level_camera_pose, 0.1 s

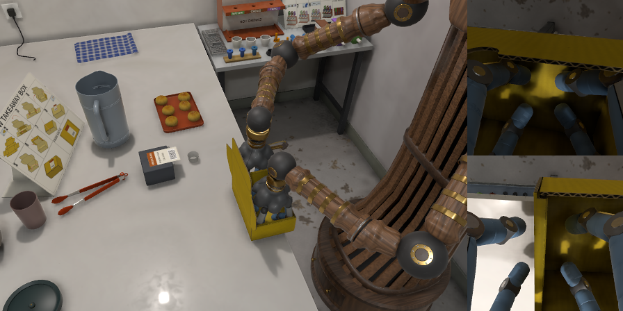R 61 1042 953, -6 100 1, -46 -2 -89, 68, tips 0 -44 179, 46 -1 180, 0 43 179, -44 0 179. L 107 1065 819, -9 98 16, 89 16 -44, 46, tips 0 30 174, 36 0 179, 0 -37 178, -32 -1 176. Base. Camera 1836, 0 69 72, 100 0 0
R515761488494600501454498411068t500500500i500500500m500500500r500500500 L527766455491598516589516456046t500500500i500500500m500500500r500500500 B500500500

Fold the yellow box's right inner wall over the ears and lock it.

R516751490495600499452497412068i499500499 L527768455490598517589517457054t500508504m500500499r496501502
